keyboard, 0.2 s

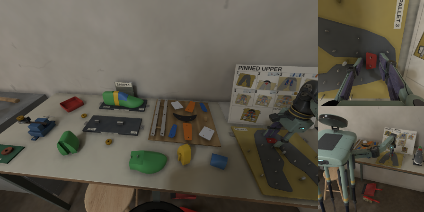R 515 459 333, 0 100 0, 9 0 100, 44. Base. Camera 489, 0 63 77, 100 0 0

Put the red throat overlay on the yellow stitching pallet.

> a1 r18 w1
